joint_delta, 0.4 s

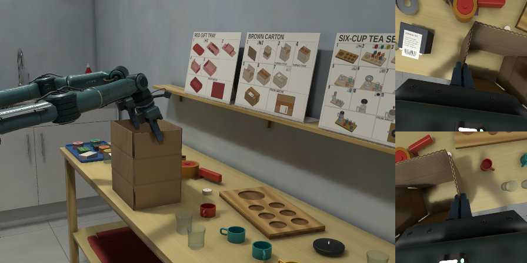R joints 100 -5 -89 33 -96 79 31, 675 -2 257, 37 5 -93, 14 -99 1, 3. L joints 99 32 -87 62 -100 88 38, 648 257 256, 30 8 -95, 14 -99 -3, 3. Torso joints 360. Base. Camera 286 -1507 616, 33 92 -21, 94 -33 1

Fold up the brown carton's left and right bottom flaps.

R500500500501500500500540 L500500500500500500500540 B500500500
